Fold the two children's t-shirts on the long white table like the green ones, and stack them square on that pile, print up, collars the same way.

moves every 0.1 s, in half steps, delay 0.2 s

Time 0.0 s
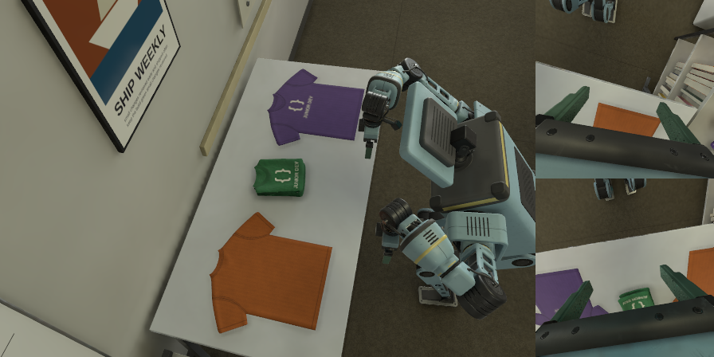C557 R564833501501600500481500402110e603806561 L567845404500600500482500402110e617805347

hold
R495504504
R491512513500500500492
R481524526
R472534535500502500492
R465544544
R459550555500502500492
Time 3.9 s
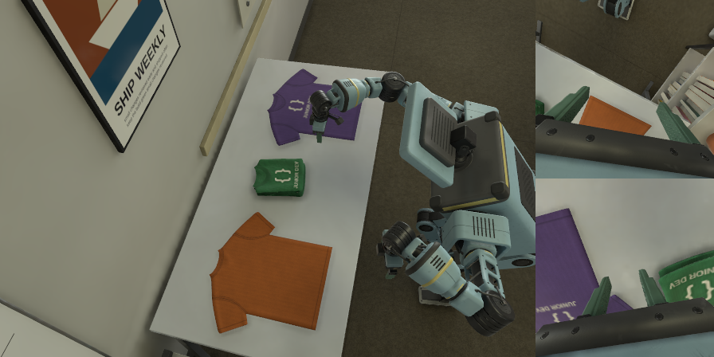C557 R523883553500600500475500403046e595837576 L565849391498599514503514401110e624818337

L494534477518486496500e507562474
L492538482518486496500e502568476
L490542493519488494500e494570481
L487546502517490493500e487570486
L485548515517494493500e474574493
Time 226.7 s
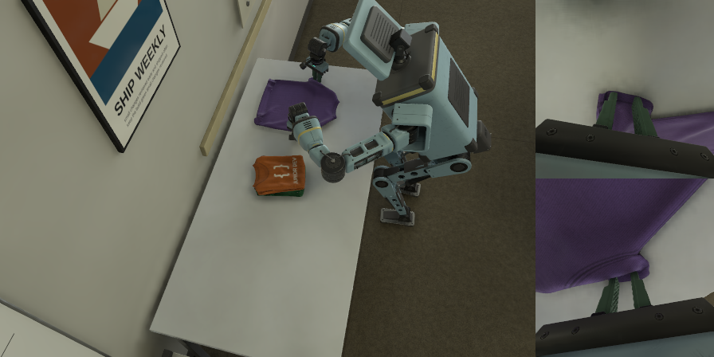C557 R526910667499600499432500573020e584865717 L500910569502600506420498560026e531860496

hold
R500504500
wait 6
R499502502501498498500
R501504503
R501504503501496498500
R503504504501494498500
R502504505503492499500
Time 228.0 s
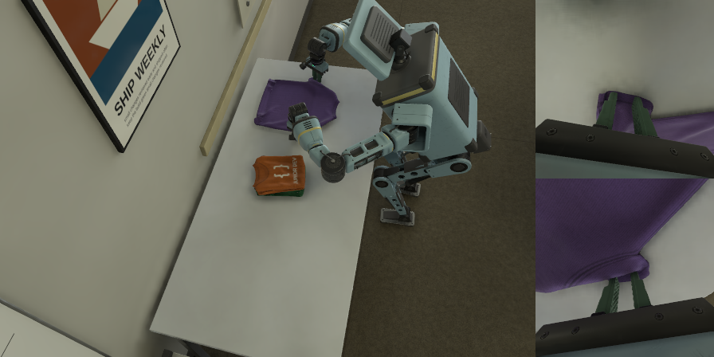C557 R526910667500600499430501572020e584866717 L500910569502600506420498560026e531860496

R502504508503490499500
R502504508503488499500
R504504509503486499500
R504504509504486497500
R503504511504486497500
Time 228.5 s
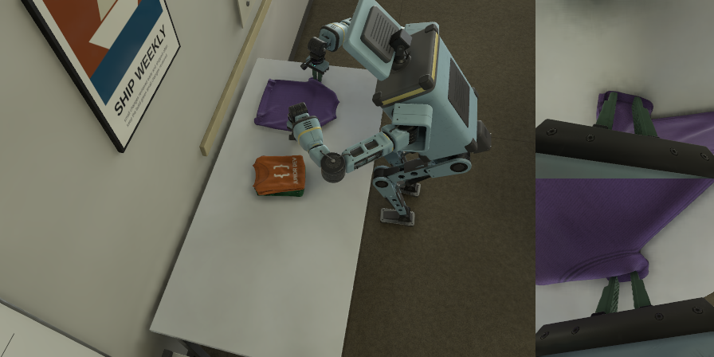C557 R527910668500600500425500566020e584865717 L500910569502600506420498560026e531860496

R503504511504484497500
R503504511504484497500
R504504509503484499500
R504504509503484499500
R503504511504484497500
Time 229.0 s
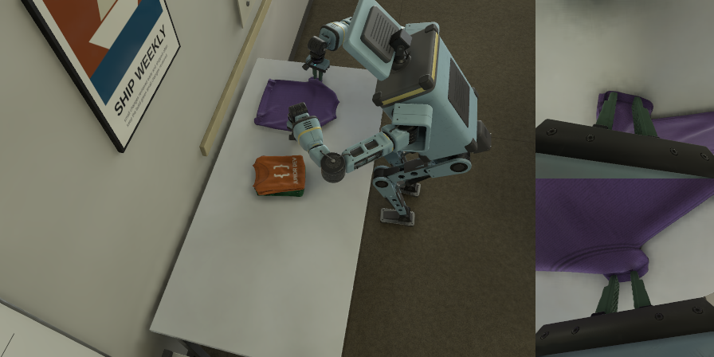C557 R527910671502600503416500555020e584865718 L500910569502600506420498560026e531860496

R501504510504486497500
R501504510503486499500
R502502508503484499500
R502502508501484498500
R501504510500484500500
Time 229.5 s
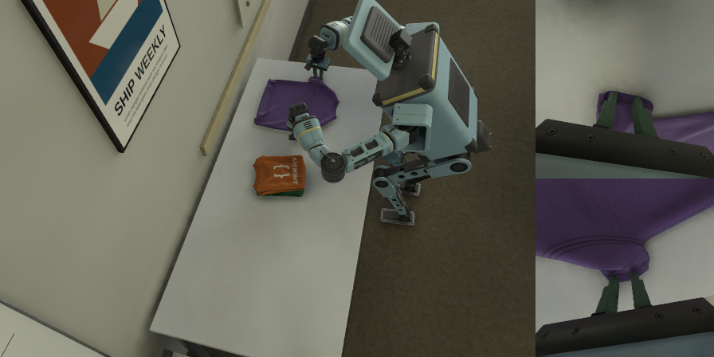C557 R528910673502600505410500543020e585864719 L500910569502600506420498560026e531860496

R501502510500484500500
R502502508500484500500
R502504508501486498500
R501502507501486498500
R501502507500484500500
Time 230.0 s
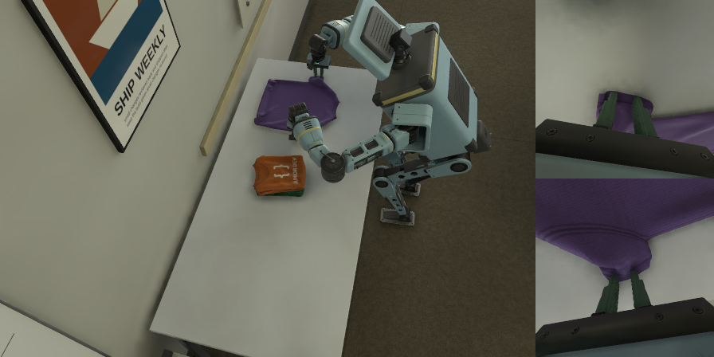C557 R529910675502600505404501528020e587864720 L500910569502600506420498560026e531860496

R502504508500484500500
R502504508500484500500
R501502507501486498500
R501504507501486498500
R501504507500484500500
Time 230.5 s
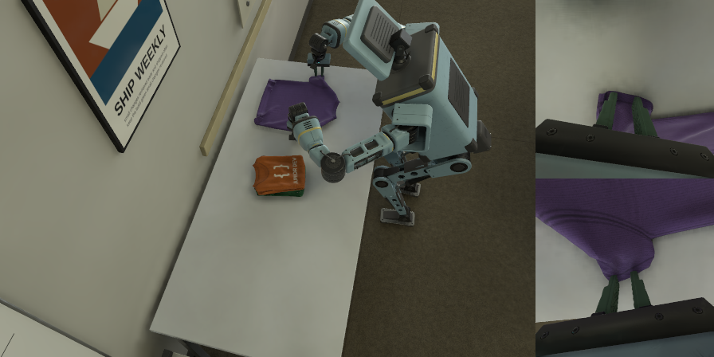C557 R529910677502600505401501515020e588864721 L500910569502600506420498560026e531860496

R502502508500486500500
R502502505501486498500
R500504504501488498500
R500502504500490500500
R502502505500492500500
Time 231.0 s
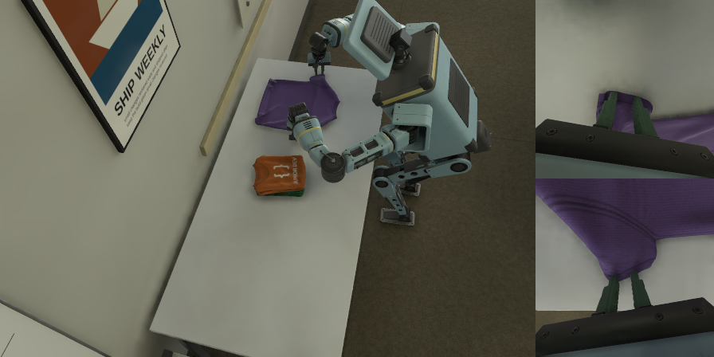C557 R530910679502600505400502500020e589863722 L500910569502600506420498560026e531860496

R501504503500494500500
R501504503500496500500
R501504503500496500500
hold
hold
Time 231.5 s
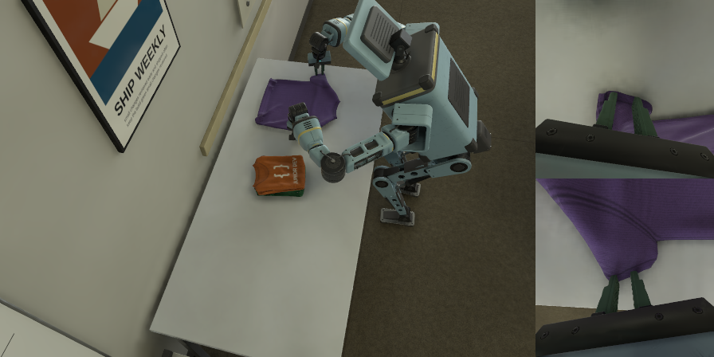C557 R530910679502600505400502495020e590863722 L500910569502600506420498560026e531860496

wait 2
L503504499
R503504499 L505504498
R508502498 L508506498
R512504495 L511504497
R515504494 L515504497
R515504492 L517504498
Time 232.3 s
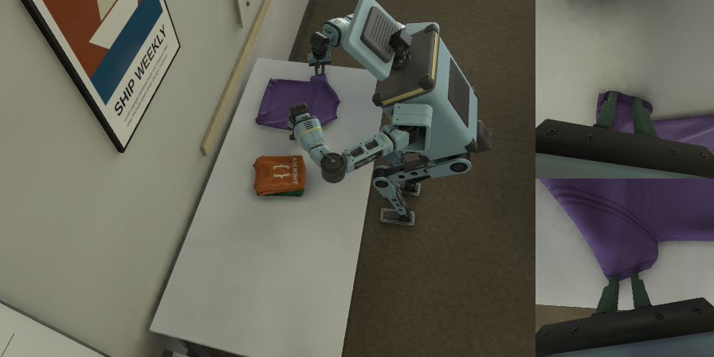C557 R531910679502600505400502494020e590863723 L501910569502600506420498560026e531860496

R515502492 L518504496
R517502493 L518504496
R517504493 L518504496
R517504493 L518504496
R517502493 L519504494
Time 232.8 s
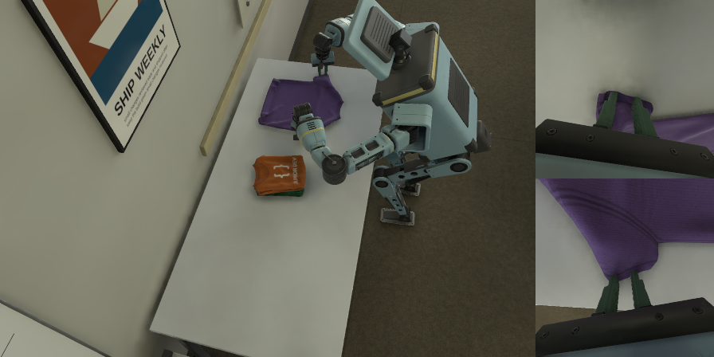C557 R535910678502600505400502494020e592864724 L505910569501600506420498560026e532861494

R517502493 L519504494
R517504493 L519504494
R518504496 L519504494
R518504496 L516504495
R515502497 L515504494
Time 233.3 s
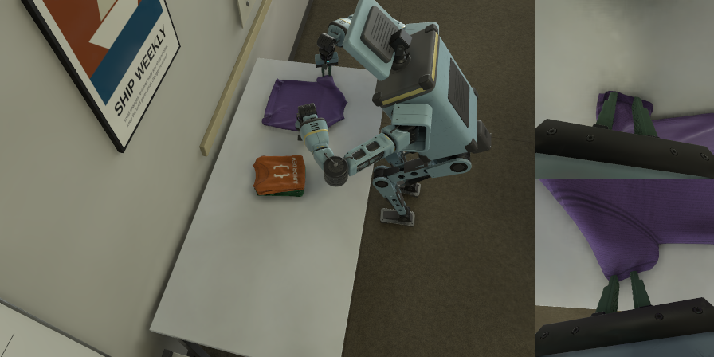C557 R539910676502600505400502494020e594864725 L510910568501600506420498560026e534861492

R511502497 L512504495
R508504498 L509504496
R505504498
L503504499
hold
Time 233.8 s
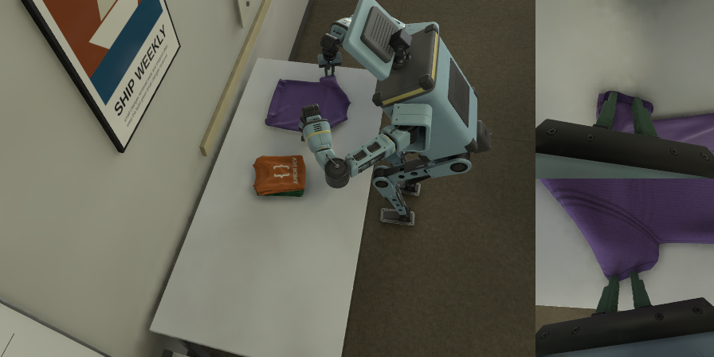C557 R543910675502600505400502495020e596864726 L513910566501600506420498560026e535861490

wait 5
R503502499 L503504499
R505502498 L505504498
R509504496 L511504497
R514504496 L515504494
R518504496 L519504494
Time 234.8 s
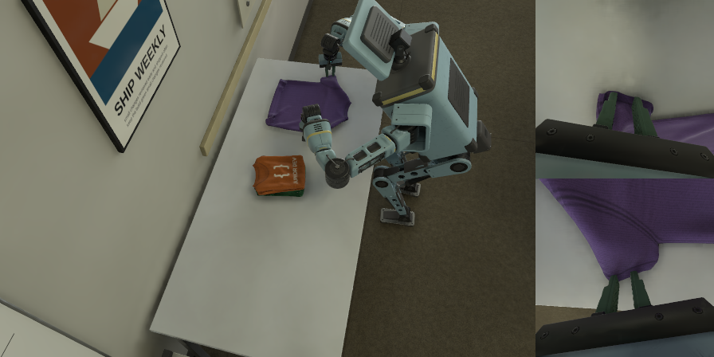C557 R544910675502600505400502495020e596864726 L514910566502600506420498560026e535861490

R521502495 L522504494
R522504494 L522504494
R523504492 L522504494
R522504494 L522504494
R522504494 L523504492
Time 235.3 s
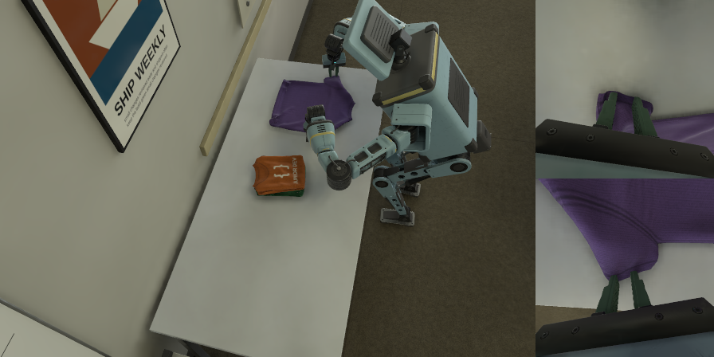C557 R549910674501600505400502494020e599864728 L519910565501600506420498560026e536861487

R522502494 L524504493
R524502493 L523504494498500499500
R523504494 L522504494
R522504494 L523504492
R522502494 L523504492
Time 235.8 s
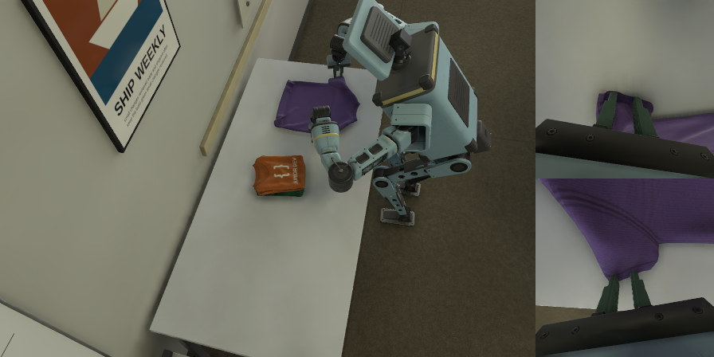C557 R555910672501600505400502494020e601864729 L525910564502600505420498560026e538861485

R519502494 L519502494
R515504497 L516504495
R511502497 L514504496
hold
hold
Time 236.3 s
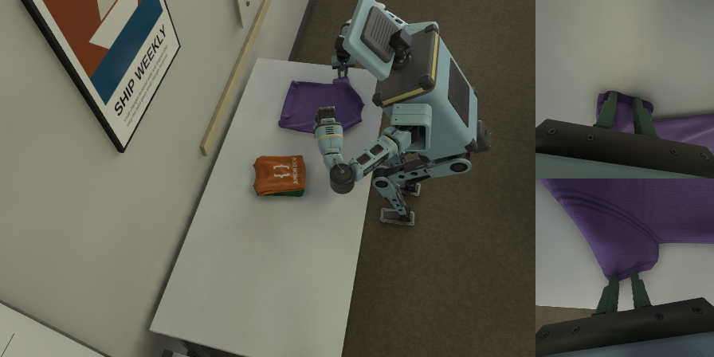C557 R559910671502600505400502495020e603865730 L530910562502600505420498560026e539861483

hold
R502494501 L501494498500500500497
R500484500 L501486498
R497474501 L500474500
R496468500498500499497 L497468501
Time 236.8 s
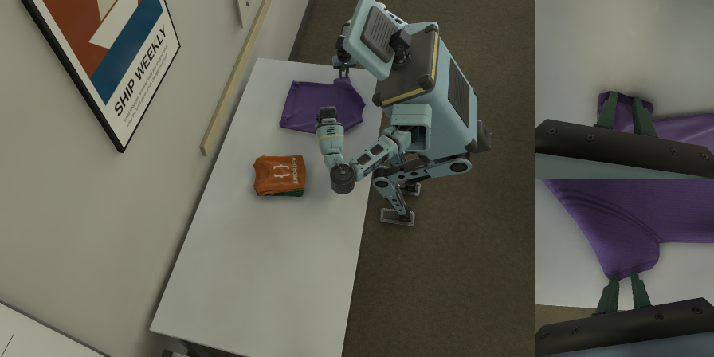C557 R560909671502600505400502495020e603864730 L531909562502600505420498560023e539861483

R489470499497504501500 L492468507500494500500
R479472493497510501497 L484474516498488499493
R462476486497514501500 L473476529497484501500
R447480480497514501497 L465480540495484502496
R437484477496514503500e453486474 L461484547495484502500
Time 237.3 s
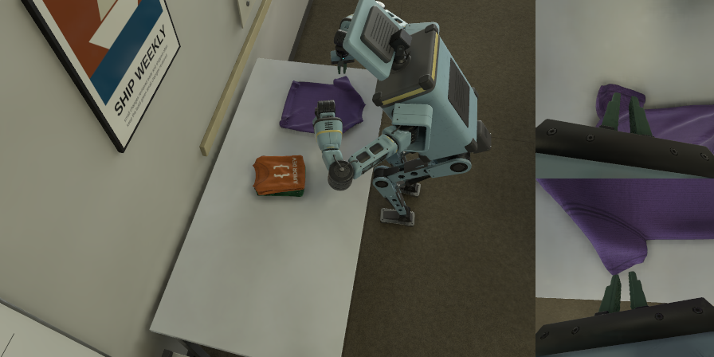C557 R555901669502600503400502501014e598861728 L527901565501600504416499554016e536858488

R433488477496514503500e453472473 L459488551497484501500
R436492479496512503500e458476473 L458492548497484501500
R441496479497510501497 L459496546497486501497
R444500481499508502500 L463500544499490502500
R443500483501508503500 L464500542500492500500
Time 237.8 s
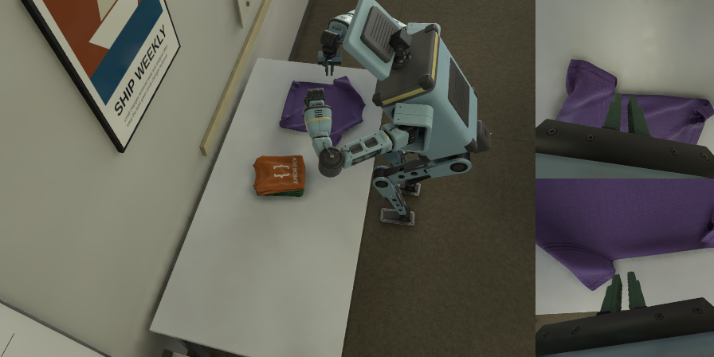C557 R540898664501600500401501512006e588857722 L517898577501600500409500542008e529856500

R445500484500508500500 L464500542500492500500e487492545
R446502482500506500500 L461502543500492500500e489492542
R446504482499506502500 L461502543502492501500
R443504483499506502493 L461504543502492501493
R445504484500506500500 L461504543501492503500
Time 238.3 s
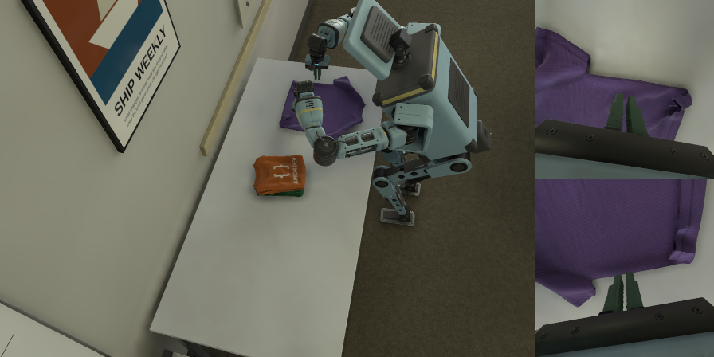C557 R523899658501600500402501519006e576857711 L505899589501600500406501534008e524855515

R448506483502506501500 L462506541499492502500
R455508487502506501500 L468506535500492500500
R463506489499504502500 L473506529500494500500
R473504490499504502500 L480506521502496501500
R481504494 L488504514
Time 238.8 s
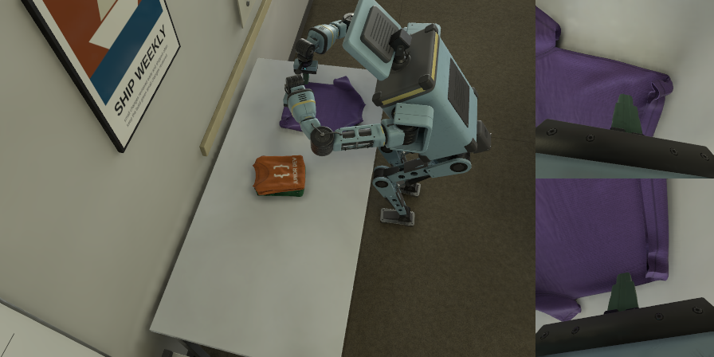C557 R511900654501600500403501524000e569857703 L496900598501600500404501527000e522855526

R490502497 L494502506500498500500
hold
hold
L500498500
hold
R499502502 L500502500
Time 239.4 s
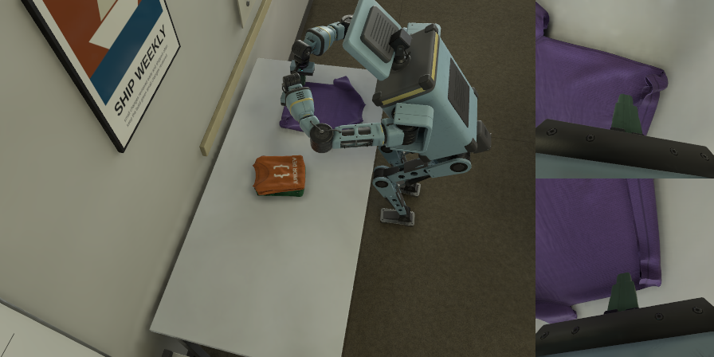C557 R508901653500600500403500526000e567857699 L494901601501600500403501526000e522856530

R501504503 L498506499
R502508505 L497508496
R501510507 L496510495
R498514508 L496512495
R498516508 L493514496501500503500
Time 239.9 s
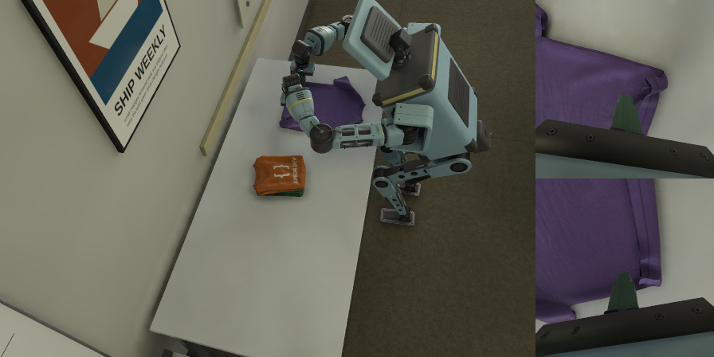C557 R508902654500600500403500526000e568857700 L494902600501600500403501526000e522856529

R499516506 L492516498
R497516505 L493518501
R493518505 L492520502
R489520503 L489518503
R487514502 L487512502
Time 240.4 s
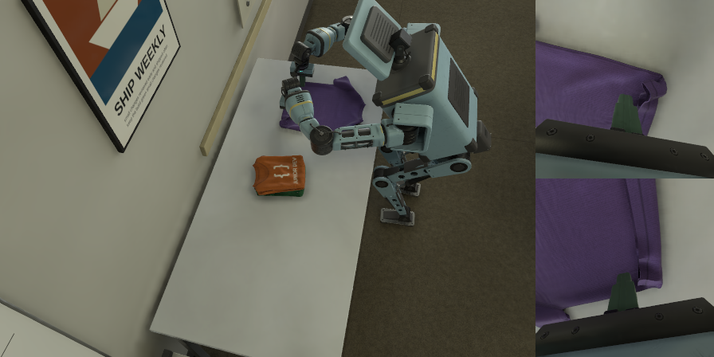C557 R507906656500600500403500526000e568859700 L492906600499600500403499526000e522859529

R486508504 L486508504
R484502505 L484504505
R481502506 L481502506e500492513
R479500505 L481500506
R479500505 L480498507
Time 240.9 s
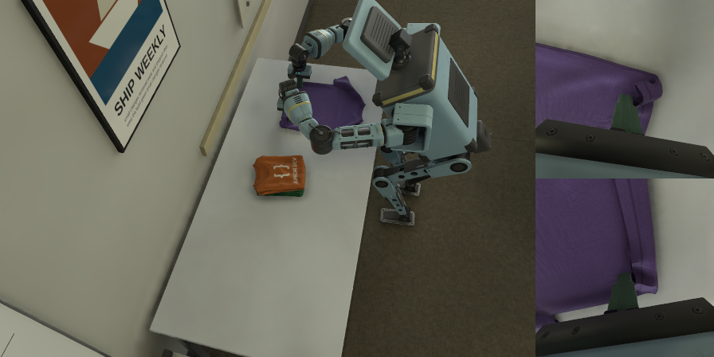C557 R503909657500600500403500526000e567860698 L488909601500600500403500526000e522859532

R481500506 L480498507
R481500506 L480498507
R481498506 L479500505
R481498506 L481500506
R481500506 L481500506
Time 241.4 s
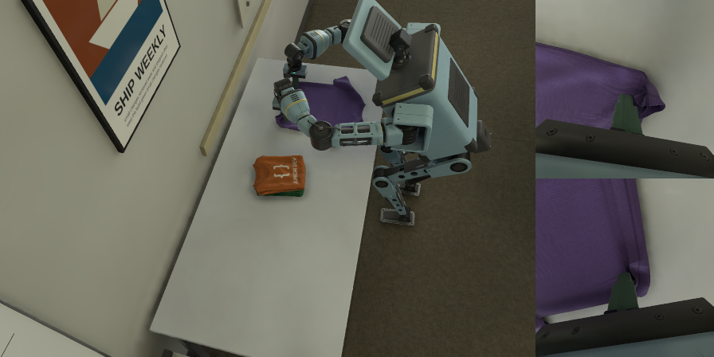C557 R498909658500600500403500525000e565859695 L483909602500600500403500526000e522858536

R484500505 L484500505
R486498504 L486500504
R487498502 L488498505
R492500502 L489498503
R494500503
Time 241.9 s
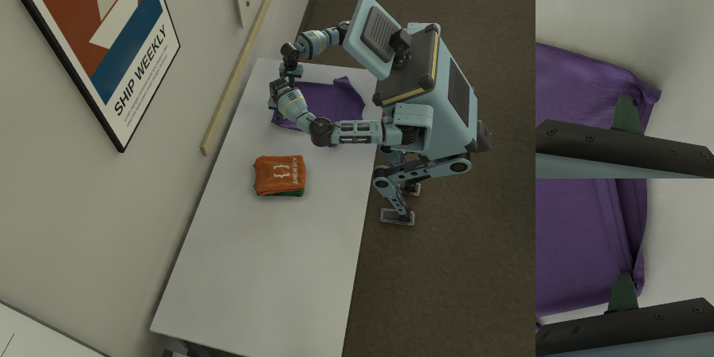C557 R493909659500600500403500525000e563858690 L478909603500600500403500526000e523857540

L497500501
hold
hold
hold
R497500501502502501500 L497502501
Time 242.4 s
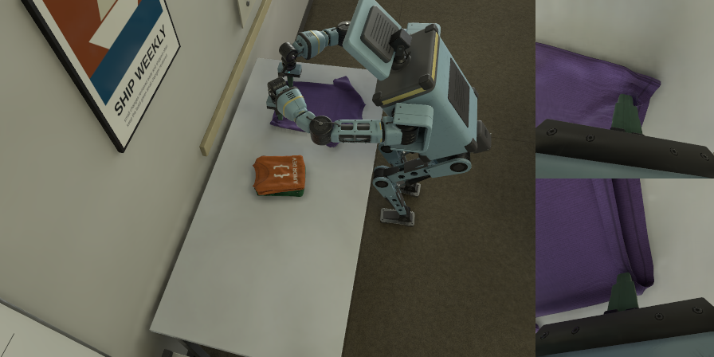C557 R492908660500600500403500525000e562858689 L477908604499600500403499526000e523857541

R494500503501502503500 L493502501501500503500
R488500505501500503500 L490500501
R485502506502500505500 L486500501501500503500
R481500506503500506500 L479500505502500505500
R478500511503500506500 L476500503501500507500
R475500512502500508500 L473500504502500508500
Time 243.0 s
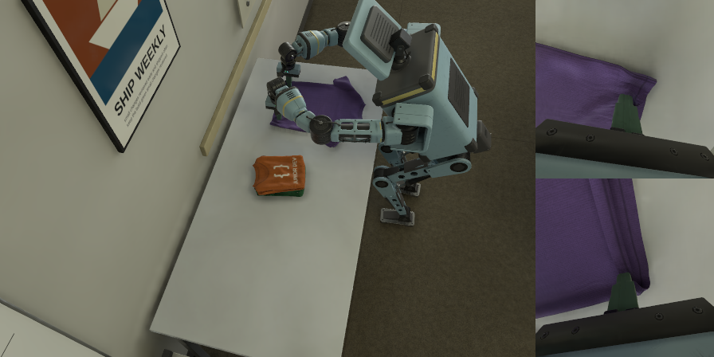C557 R490909660498600501404497526000e562858689 L475909604498600501403498526000e523857542

R475500513502500508500 L472500505502500508500
R473500513502500508500 L469500506502500508500
R471500512501500510500 L469500506502500508500
R474500511501500510500 L473500504502500508500
R479498509504500509500 L478498504504500509500
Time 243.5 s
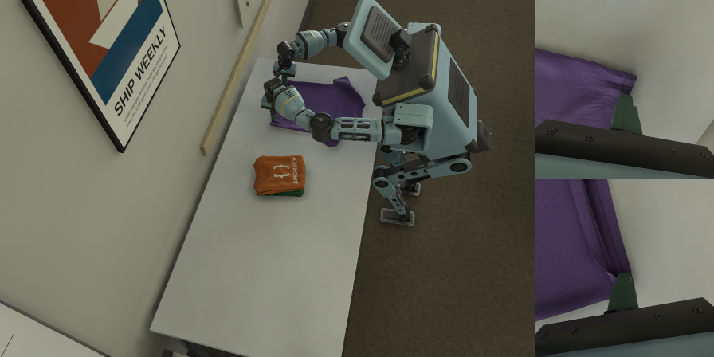C557 R482909664490599503404489526000e560857685 L466909605490599503404490526000e523857547

R487492507503500506500 L484492500502500508500
R493484505502500505500 L489486499502500505500
R494476506502500505500 L493476501502500505500
R495472504 L496470500
R500472500501500503500 L499472497501500503500e498478492
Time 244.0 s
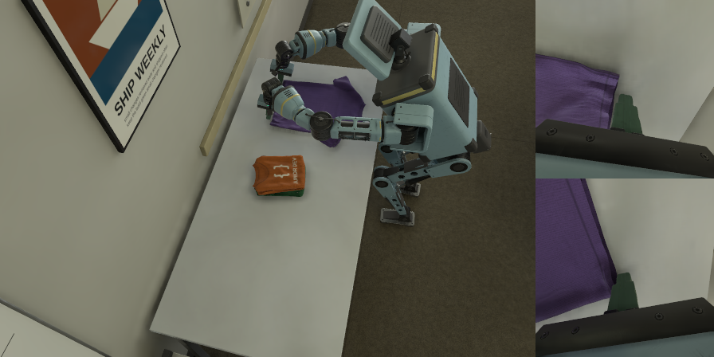C557 R478906666483598505405482526000e560856686 L462907605484599505405483526000e523856546

R504476497 L502476496
R507478499 L507478495
R510478499 L510480494
R512484495 L510484494
R512488495 L512486495
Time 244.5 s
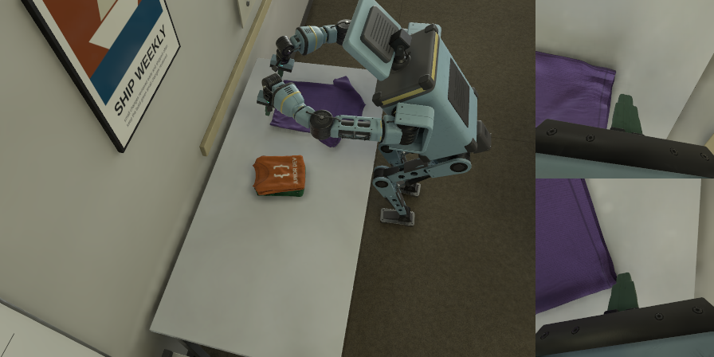C557 R479899666481598506405480526000e561853688 L462900604482598505405481525000e523852543

R508490498 L509490496
R505492498 L506494497
hold
R503500499
hold
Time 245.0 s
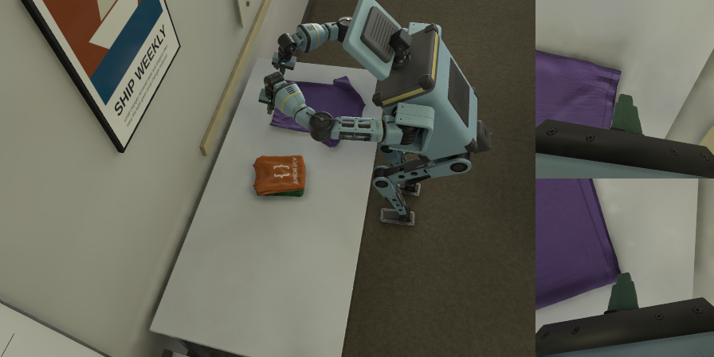C557 R481897665481598506405480526000e562852689 L465897603482598505405481525000e523851541

hold
R503500499500498500500 L502500501500496500500
R506500497500494500500 L501500503500494500500
R510500494500490500500 L501500503500492500500
R513500493501488498510 L501500503501488498510
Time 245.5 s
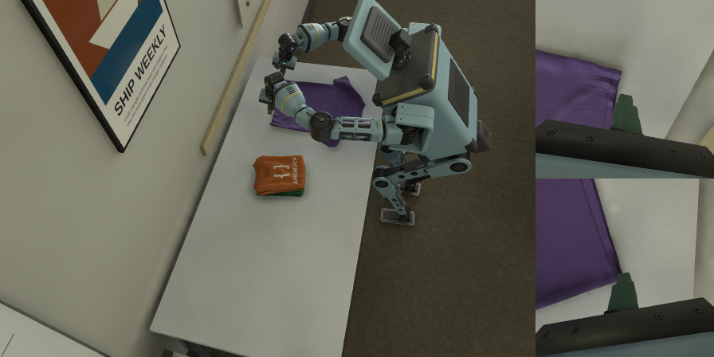C557 R481896665481598505405480525000e562852690 L465897604482598505405481524000e523851541

R516500491501486498506 L503500504501484498506
R520502488501482498507 L503500504503482499507
R524502486502480496500 L503500504503480499500
R526500485502478496505 L502500505502478496504
R530500482502474496500 L503500506502474496500
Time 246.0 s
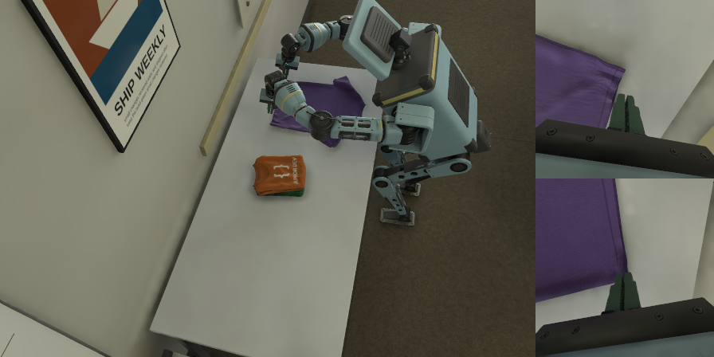C557 R485897663482598504403481513004e564852693 L465897605482598504402482512004e523851542

R533502481502472496500 L505500507504472497503
R534500480502470496500 L505500507503472499500
R534500480502470496504 L503502506503470499500
R535500482502470496500 L502502508504470497500
R535502482502470496500 L504500509504472497504
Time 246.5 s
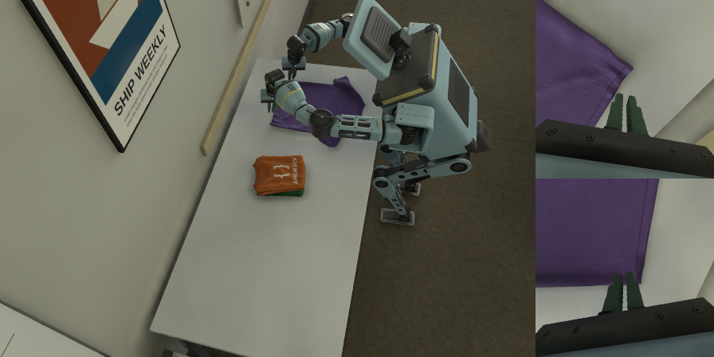C557 R494897658484599502402484488008e566853698 L466897606483599502402484488008e523851545

R533500481502472496500 L505500507502472496500
R534500480502472496504 L503500506502470496500
R534500480502470496500 L502500508504470497500
R535502482502470496500 L504500509504472497504e503496511
R535500482502472496500 L505500507504472497500e502494508
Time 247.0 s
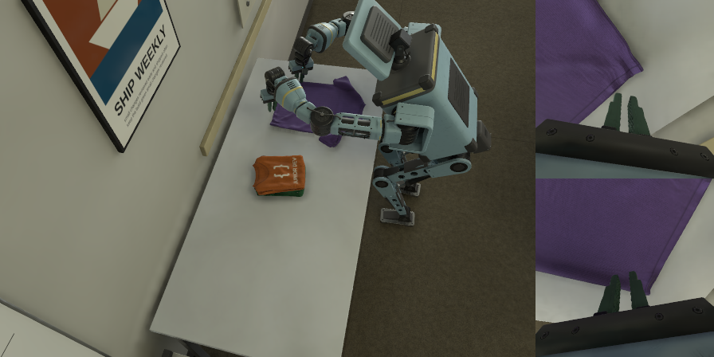C557 R504897652487599499410488459016e569854702 L467897608485599500410487458012e524851550

R534500480502472496505 L505500507504472497500e501496510
R534500480502470496500 L505500507504472497500
R533502481502470496500 L505500507502470496505
R535500482502472496500 L504500509502470496500
R535500482502472496504 L502502508503472499500
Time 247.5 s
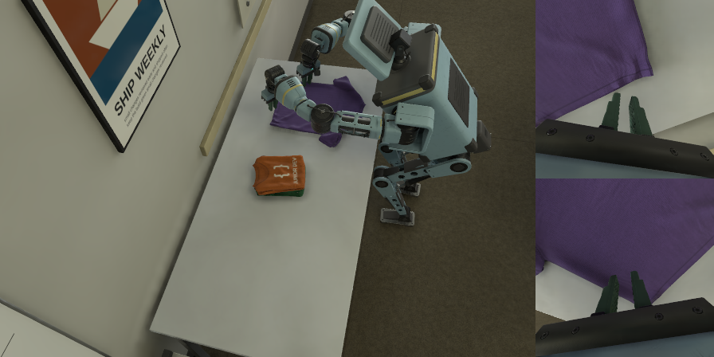C557 R514897647490599498425491435021e570854704 L468897611488599499425490435021e525851553

R535500482502470496500 L503502506503472499500
R534502480502470496500e500494500 L505500507504470497504
R534502480502472496500 L504500509504470497500
R533500481502472496505 L504500509504472497500
R535500482502470496500 L505500507504472497500
